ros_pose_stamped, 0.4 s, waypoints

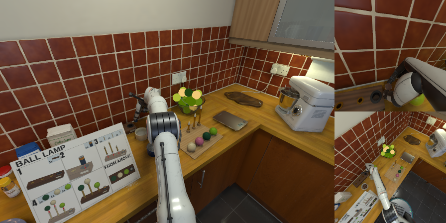R 845 -359 1012, 27 35 -90, 77 -64 -1, 9, tips 22 45 176, 23 85 178, 9 64 89, -14 61 79, -31 59 72. Base. Head -42 32. Camera 10 94 1631, 63 -57 -53, -67 -74 0
pose: {position: {x: 0.8449, y: -0.3593, z: 1.0117}, orientation: {x: -0.882, y: -0.412, z: -0.204, w: 0.103}}
gripper: {position: 0.0088}
thumb: {thumb_x: 0.0223, thumb_y: 0.0446, thumb_z: 0.1763}
index: {index_x: 0.0231, index_y: 0.0854, index_z: 0.1779}
middle: {middle_x: 0.0094, middle_y: 0.0640, middle_z: 0.0888}
ring: {ring_x: -0.0142, ring_y: 0.0610, ring_z: 0.0792}
little: {little_x: -0.0311, little_y: 0.0594, little_z: 0.0720}
base: {forward: 0.0000, left: 0.0000, turn_left: 0.000}
head: {pan: -0.732, tilt: 0.560}

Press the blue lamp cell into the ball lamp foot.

pose: {position: {x: 0.8482, y: -0.3533, z: 1.0082}, orientation: {x: -0.878, y: -0.418, z: -0.209, w: 0.104}}
gripper: {position: 0.0000}
thumb: {thumb_x: 0.0248, thumb_y: 0.0656, thumb_z: 0.1702}
index: {index_x: 0.0256, index_y: 0.0659, index_z: 0.1710}
middle: {middle_x: 0.0093, middle_y: 0.0640, middle_z: 0.0886}
ring: {ring_x: -0.0146, ring_y: 0.0608, ring_z: 0.0792}
little: {little_x: -0.0304, little_y: 0.0591, little_z: 0.0725}
base: {forward: 0.0000, left: 0.0001, turn_left: 0.000}
